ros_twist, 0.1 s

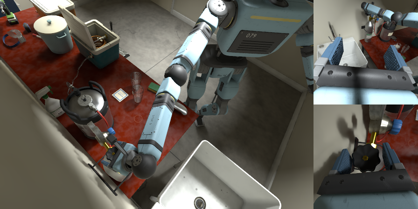R 701 -770 458, -36 -65 -67, -87 49 0, 70. L 512 88 673, 30 -95 -7, -95 -29 -12, 94. Camera 838 -682 1075, -50 13 -86, 6 99 12

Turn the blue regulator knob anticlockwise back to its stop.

right_twist: {linear: {x: 0.003, y: 0.008, z: 0.013}, angular: {x: 0.00, y: 0.00, z: 0.00}}
right_gripper: {position: 0.070}
left_twist: {linear: {x: 0.000, y: 0.000, z: 0.000}, angular: {x: 0.00, y: 0.00, z: 0.00}}
left_gripper: {position: 0.094}
